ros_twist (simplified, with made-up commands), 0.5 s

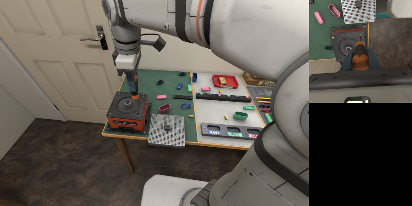R 350 281 274, 0 0 -100, -100 -4 0, 31. Base. Head 8 48. Camera 2 161 579, 66 9 -74, 14 -99 0

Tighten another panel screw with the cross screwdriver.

twist: {linear: {x: -0.006, y: -0.003, z: 0.000}, angular: {x: 0.02, y: 0.00, z: 2.15}}
gripper: {position: 0.022}
cmd_vel: {linear: {x: 0.000, y: 0.000}, angular: {z: 0.000}}
head: {pan: 0.00, tilt: 0.00}
